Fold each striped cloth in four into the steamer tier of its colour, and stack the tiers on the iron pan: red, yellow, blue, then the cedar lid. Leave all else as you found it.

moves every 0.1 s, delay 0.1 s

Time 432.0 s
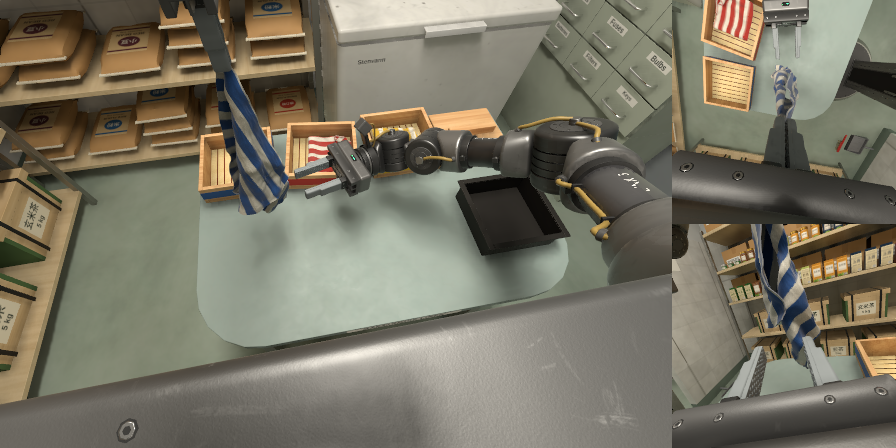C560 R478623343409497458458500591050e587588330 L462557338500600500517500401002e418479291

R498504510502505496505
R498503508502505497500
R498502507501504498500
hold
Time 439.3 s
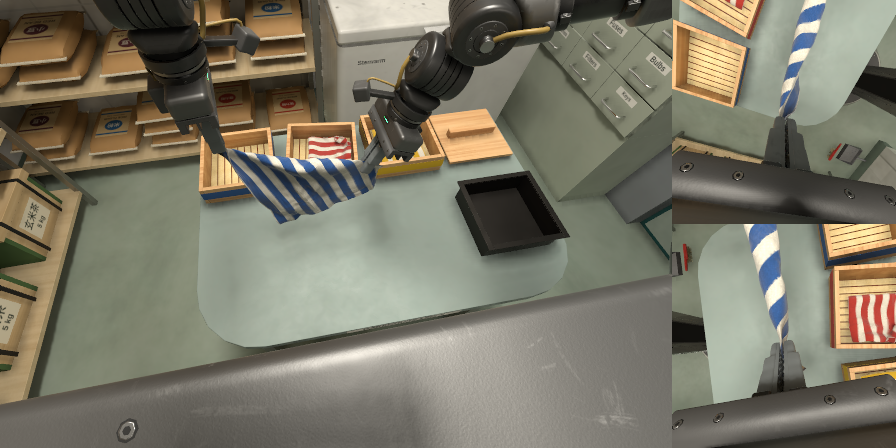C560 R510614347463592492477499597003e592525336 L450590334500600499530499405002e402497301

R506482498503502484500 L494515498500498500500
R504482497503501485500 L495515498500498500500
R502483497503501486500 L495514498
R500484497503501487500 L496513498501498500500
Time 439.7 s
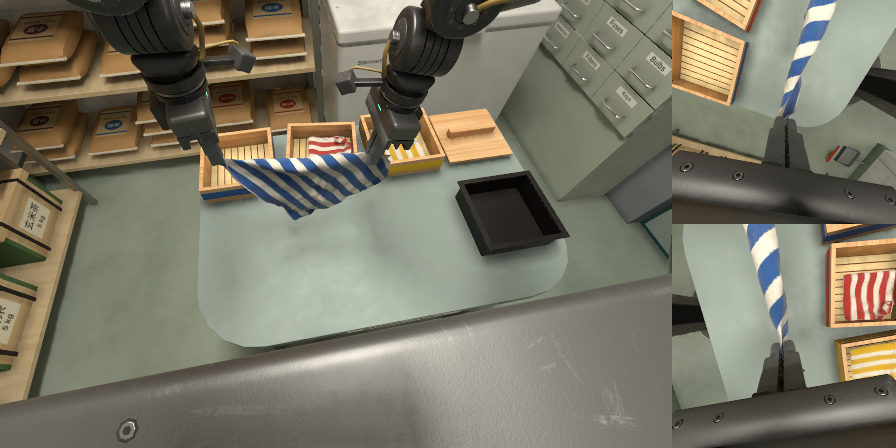C560 R512608346481598497479499598003e581515337 L448596333500600499533499405002e400501303

R499485498502502488500 L496511498
R499486498502502489500 L496510498500498500500
R499488498502501490500 L496508499
R499491498502501492500e477485495 L497508499
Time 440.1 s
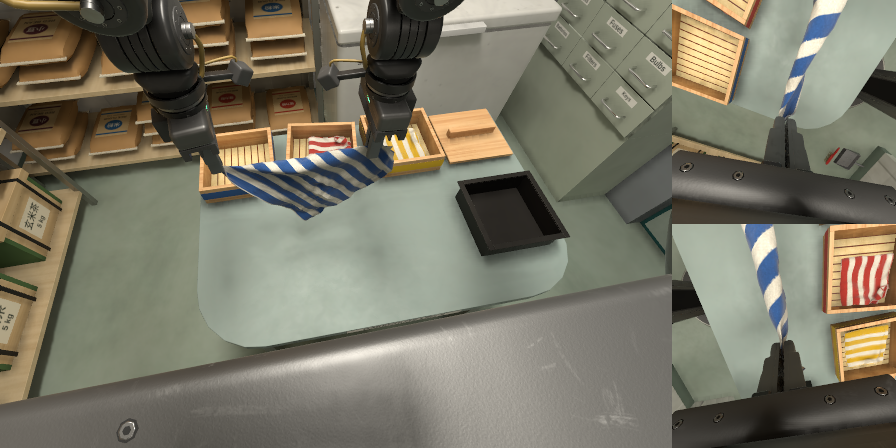C560 R512602345496600500481499598003e571507336 L447600333500600500535500406002e398504304

R499494498
R499498499500500498500
hold
hold
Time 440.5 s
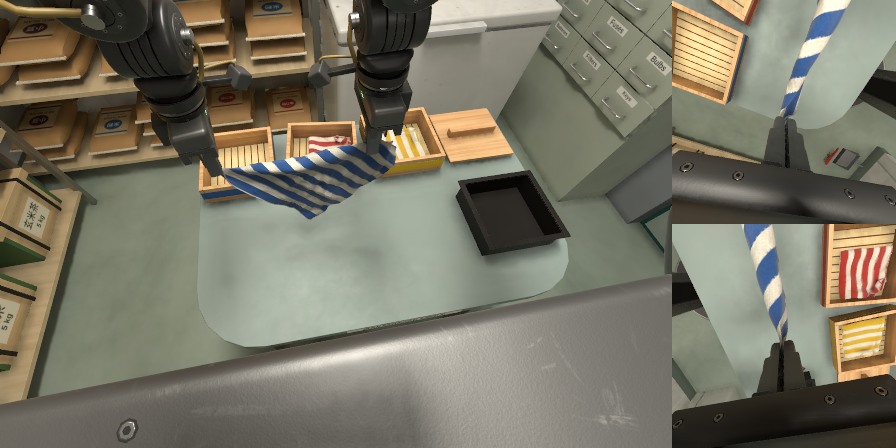C560 R512601345500600501482500598003e567504335 L446600332500600500535500406002e398504304

hold
hold
hold
L500500500
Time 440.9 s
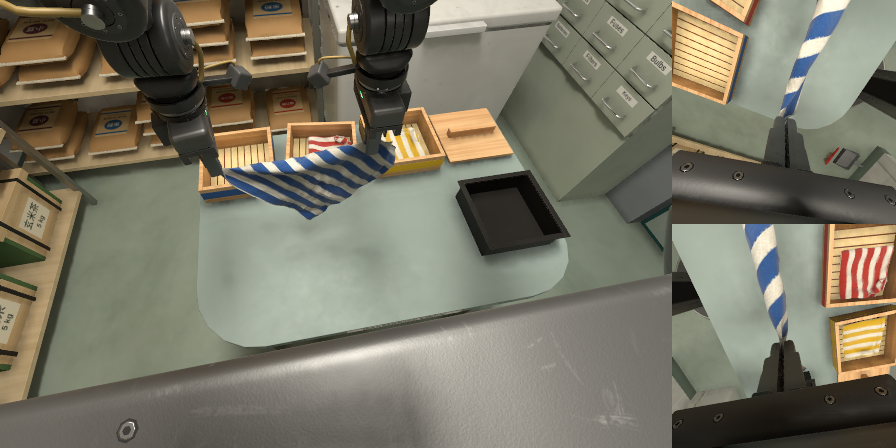C560 R512601345500600500481500598003e567504335 L446600332500600500535500406002e398504304

hold
R501501498 L501501498
R501504493 L501504493500499500500
R502508487499500500500 L502508487
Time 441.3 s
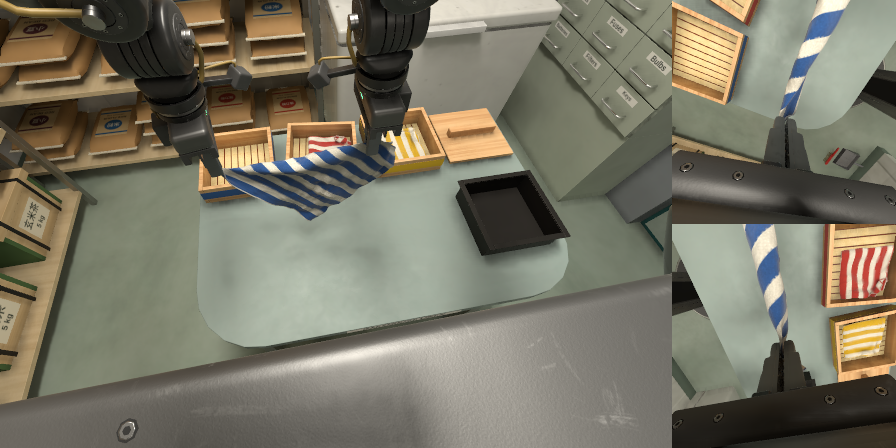C560 R512601344500600501481500598003e567505335 L446601332500600500535500406002e398505304

R503511482 L503511482e499503501
R504513479 L504513479e500505502
R504514477 L505515477e500506503
R505516476 L505516476e500509504
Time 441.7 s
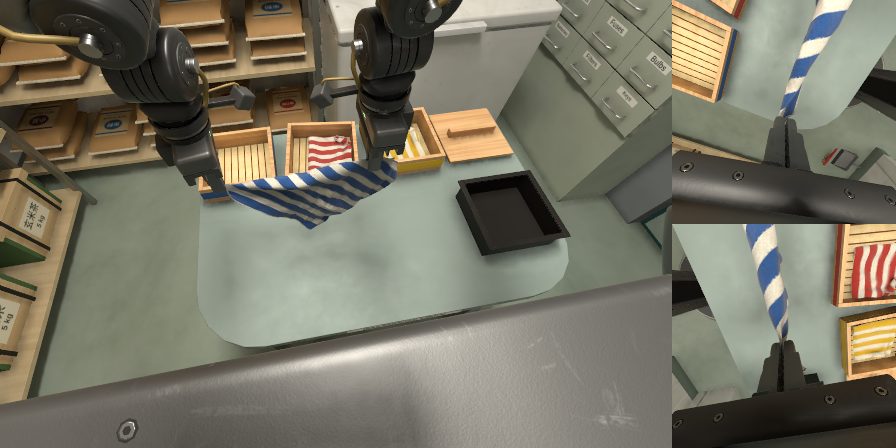C560 R513606337500600500481500598003e567507336 L448606325500600500535500406002e397506305

R504517477 L505517477e501509505
R503517480 L504517481
R502517484 L503517485
R502517489 L502517489
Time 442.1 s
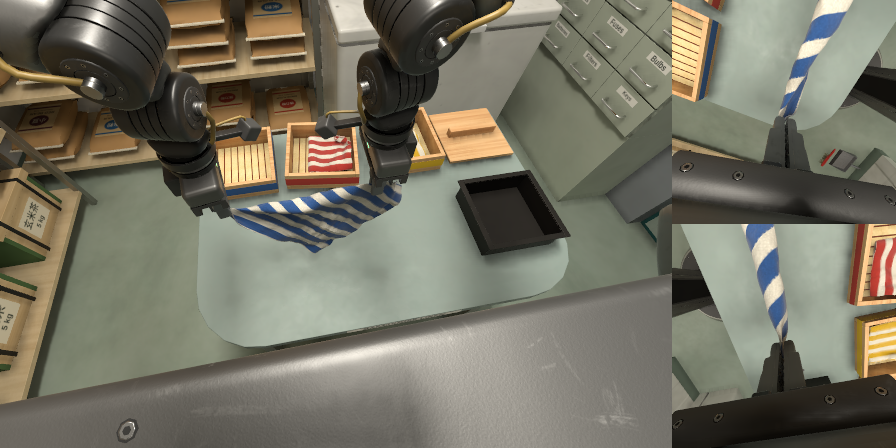C560 R514612329500600500481500598003e566511338 L449612317500600500535500406002e398510307

R502516493 L501516493
R501515495 L501515496
R500515497 L501515497
R500515498 L500515498
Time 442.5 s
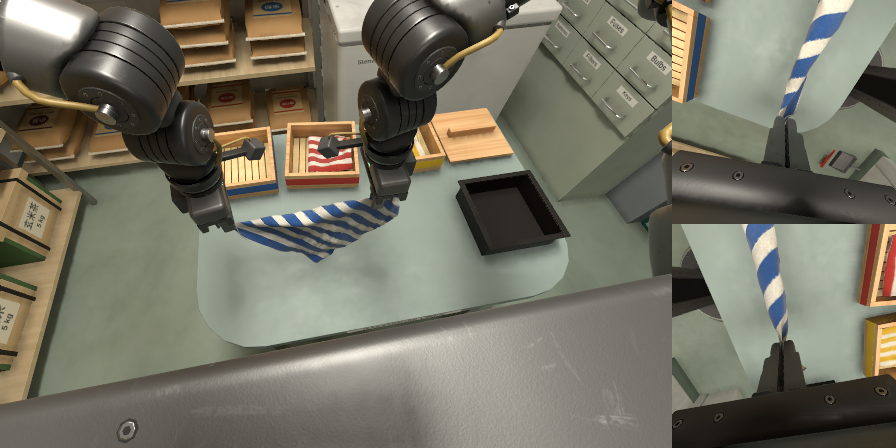C560 R515618327500600500481501598003e565516340 L450618315500600500535500406002e399515309

R500515499 L500516498
R501514500 L500515500
R500514502 L500514502
R499512505e499507503 L499511506
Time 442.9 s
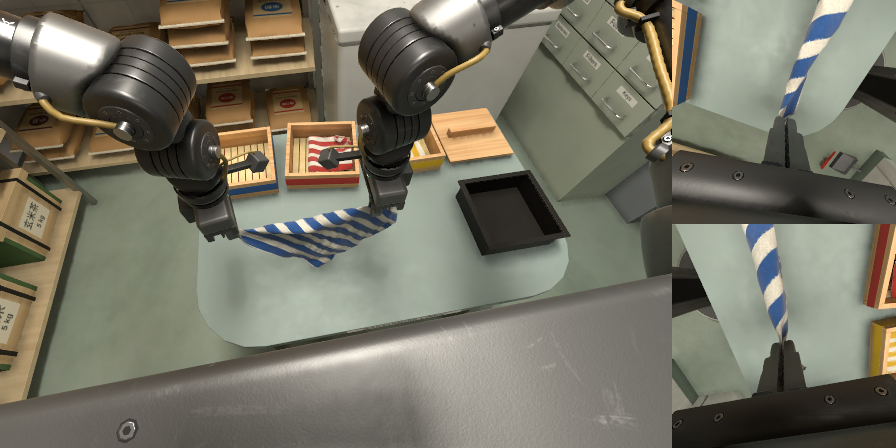C560 R515624327500600500481501598003e564521341 L450624315500600500535500406002e399520311

R498511509e498507502 L498511509
R497510513e499507502 L497510513
R497511515e499508502 L497511515
R497511516 L497511516
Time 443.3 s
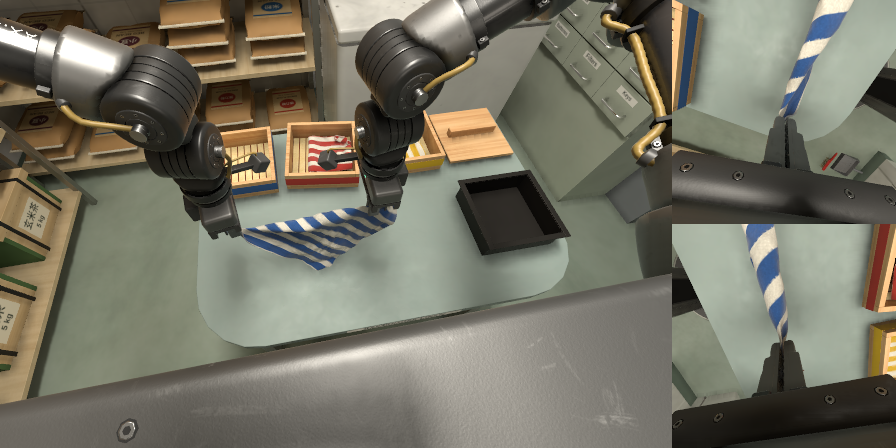C560 R514628331500600499481501598003e563524342 L449628319500600500535500406002e399523312

R497512516 L497512516
R497513517 L497512517e503508503
R497514517 L497514517e502507503
R497515517 L496516517
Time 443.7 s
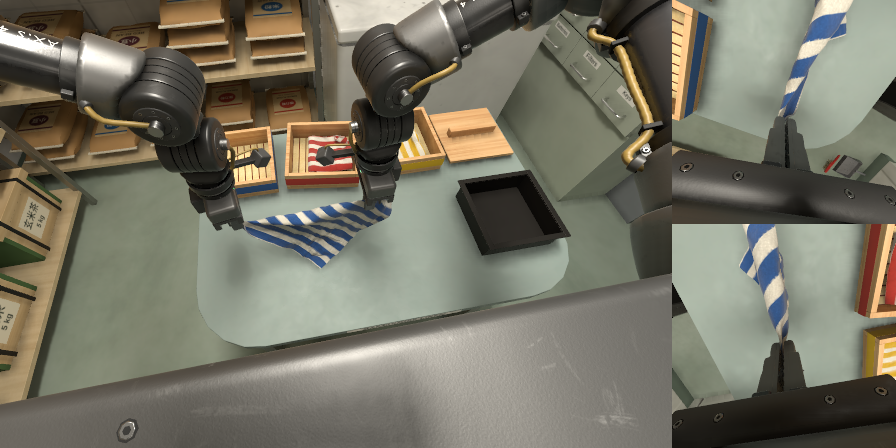C560 R513633337500600499481501598003e562528343 L448633325500600500535500406002e400527313

R497518519 L496518519
R496519520 L496518520501500500500
R496520521 L496520521
R496519521 L497520521
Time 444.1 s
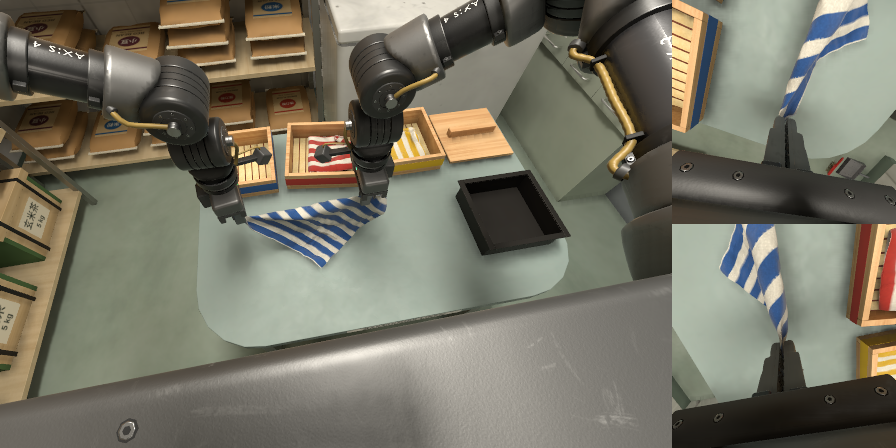C560 R511640345500600499481501598003e560534344 L446640333500600500535500406002e401533314

R497520521 L497520521
R497519520 L496518520
R497517517 L496517518
R497514515 L497514515
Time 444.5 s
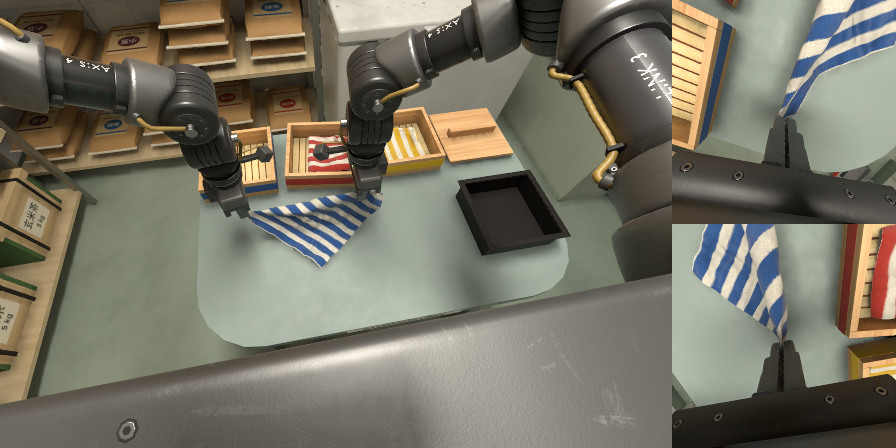C560 R510647352500600499481501598003e558540344 L445647340500600500535500406002e403539316

R498511512 L498511511
R499507508 L499507508
R499504504
L500501501
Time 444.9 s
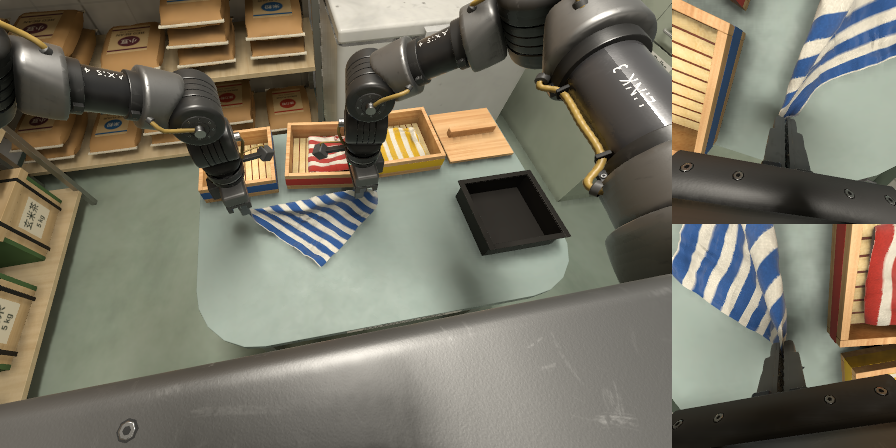C560 R510650356500600499481501598003e556542344 L444650344500600500535500406002e404542316

hold
hold
hold
R500503500500500500509
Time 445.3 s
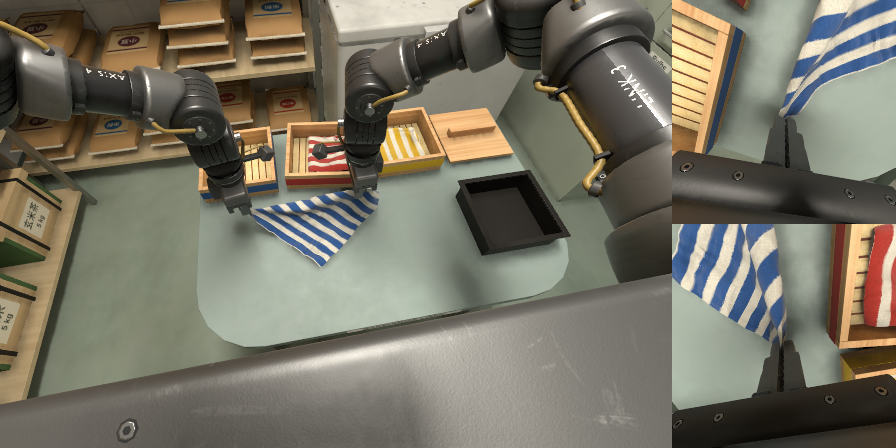C560 R509650356500600500481501598003e556543344 L444650344500600500535500406002e405542317

R500507500500500500525
R500510499
R500508500500500500529e497504500
Re498500501
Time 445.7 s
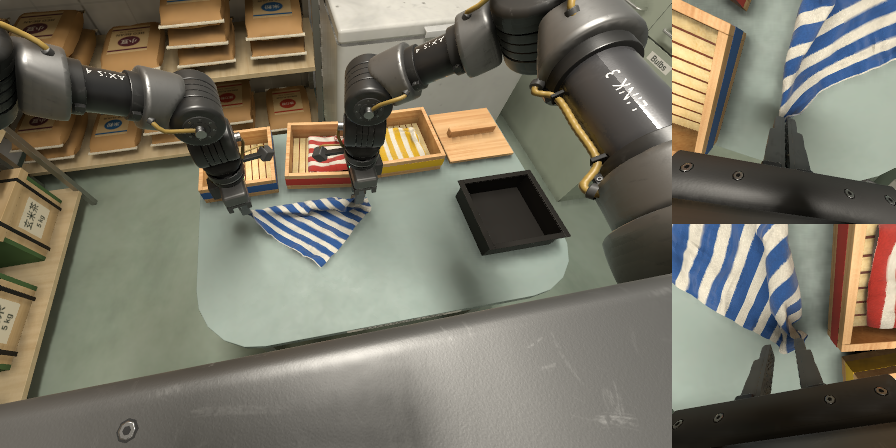C560 R509653356500600499481501598039e555545344 L444650344500600500535500406002e405542316

R500499500
R500493499
R500488498
R500484498
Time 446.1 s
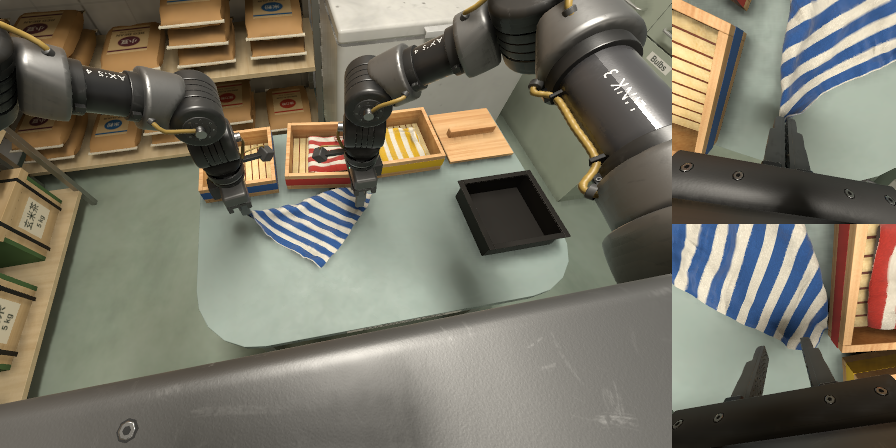C560 R509652356500600499481501598040e555543344 L444651344500600500535500406002e405542316

R500482498
R499483497
R498487495
R496494491500501500500
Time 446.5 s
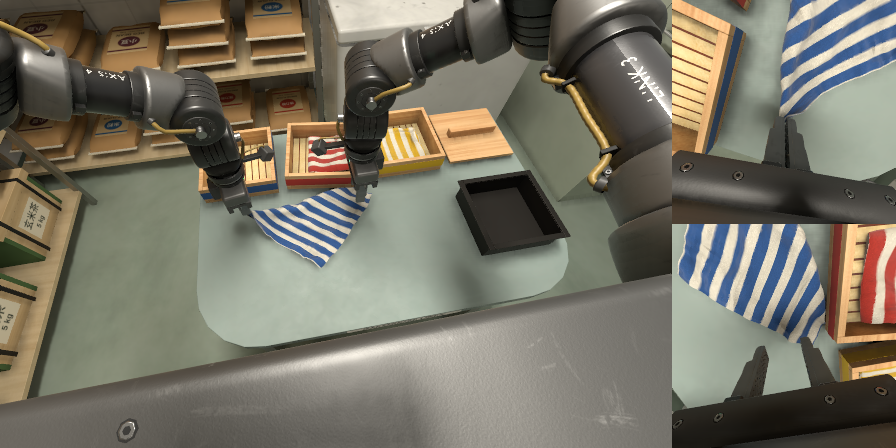C560 R509646355500600500481500598040e557539344 L444651344500600500535500406002e405542317

R493499486
R488502477500501500500
R485503470501501501500e486501499
R482504464501502501500e484504499
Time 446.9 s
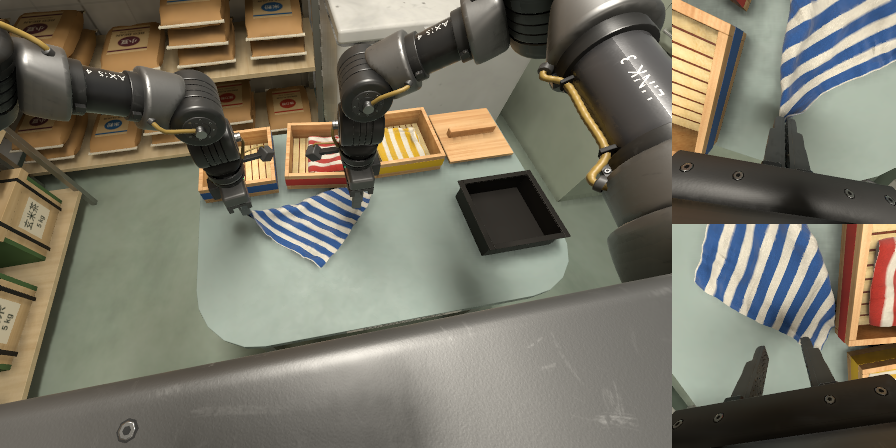C560 R505646347500600500483500599040e554539344 L444651344500600500535500406002e404542316

R481504463e482504499
R481504465500502500500
R483505469
R485507474
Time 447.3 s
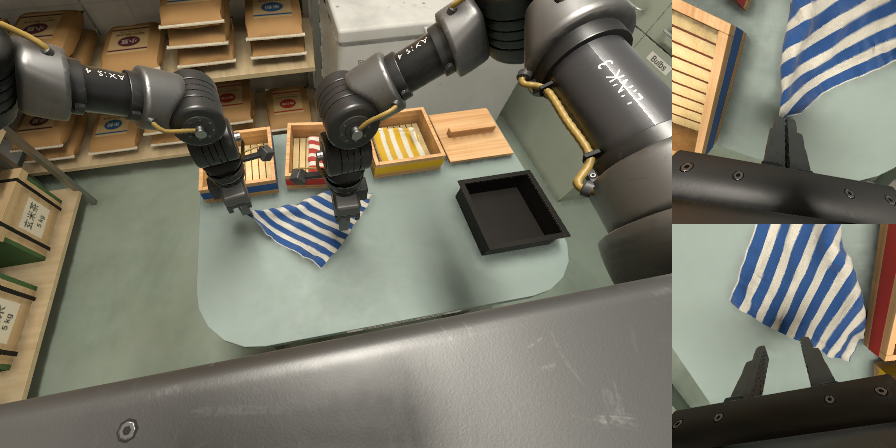C560 R498647334499600501485499599040e547541344 L444650344500600500535500406002e405542317

R486508477499501500500
R487510479
R487512480
R488514481
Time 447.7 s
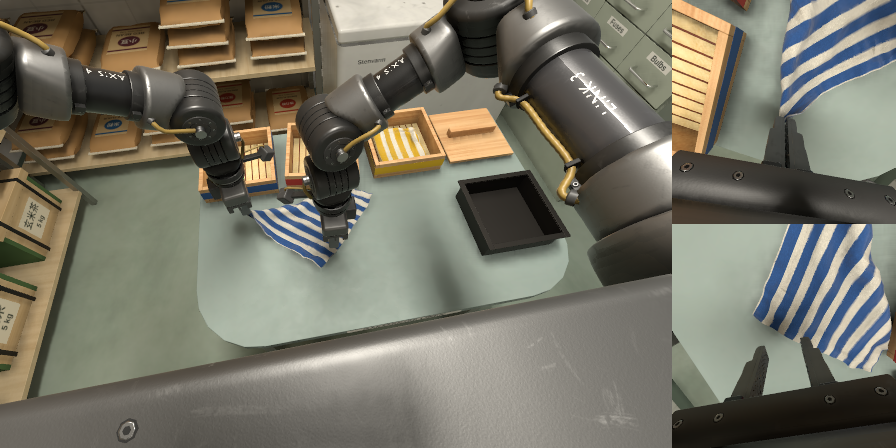C560 R493651326500600500486500599040e540546342 L444650344500600500535500406002e405542317

R488514484500501500500
R489514485
R490513487
R493511489
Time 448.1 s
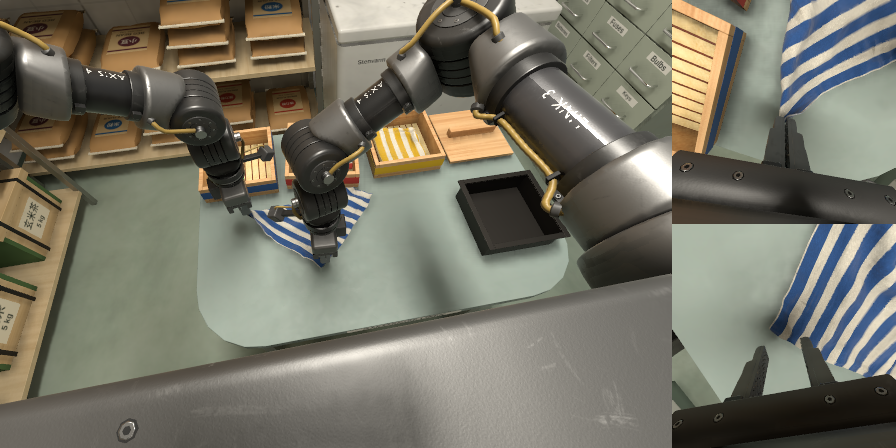C560 R489656320500600500487500599040e534551341 L444650344500600500535500406002e405542316

R495508492
R497504495
hold
R500500499
